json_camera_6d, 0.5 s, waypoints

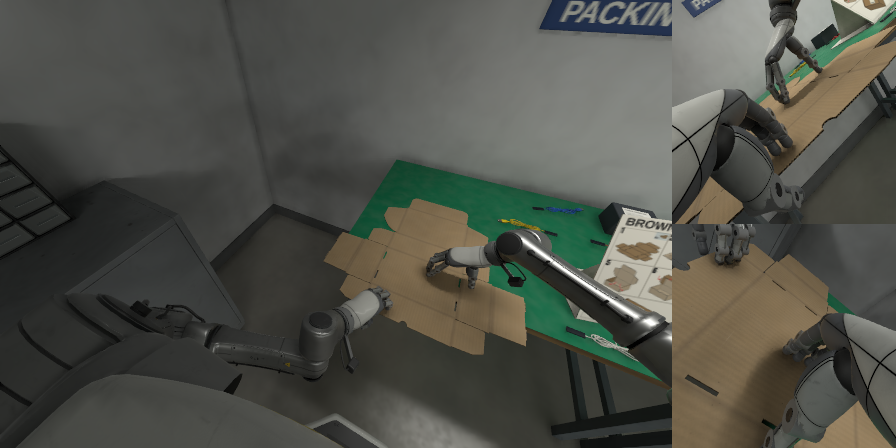R 351 170 747, 0 71 71, -89 -32 32, 104, tips 9 -10 133, 25 112 135, 7 112 136, -11 113 131. L 118 253 687, 35 43 83, -69 72 -8, 45, tips 14 -20 134, 25 -82 136, 6 -81 136, -11 -82 131. Base. Head 27 45. Camera 1470, 0 -71 -71
{"right": {"position": [0.351, 0.170, 0.747], "rotation": [-0.455, 0.628, -0.632, -0.891, -0.324, 0.319], "gripper": 0.104, "thumb": [0.009, -0.010, 0.133], "index": [0.025, 0.112, 0.135], "middle": [0.007, 0.112, 0.136], "ring": [-0.011, 0.113, 0.131]}, "left": {"position": [0.118, 0.253, 0.687], "rotation": [0.635, 0.545, -0.547, -0.689, 0.720, -0.082], "gripper": 0.045, "thumb": [0.014, -0.020, 0.134], "index": [0.025, -0.082, 0.136], "middle": [0.006, -0.081, 0.136], "ring": [-0.011, -0.082, 0.131]}, "base": [0.000, 0.000, 0.000], "head": [0.469, 0.781]}

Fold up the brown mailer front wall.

{"right": {"position": [0.351, 0.180, 0.757], "rotation": [-0.453, 0.631, -0.630, -0.891, -0.319, 0.322], "gripper": 0.104, "thumb": [0.008, -0.010, 0.133], "index": [0.025, 0.112, 0.135], "middle": [0.007, 0.113, 0.136], "ring": [-0.011, 0.113, 0.131]}, "left": {"position": [0.119, 0.253, 0.687], "rotation": [0.635, 0.545, -0.547, -0.689, 0.720, -0.082], "gripper": 0.045, "thumb": [0.013, -0.020, 0.134], "index": [0.025, -0.082, 0.135], "middle": [0.006, -0.082, 0.136], "ring": [-0.011, -0.082, 0.131]}, "base": [0.000, 0.000, 0.000], "head": [0.469, 0.781]}
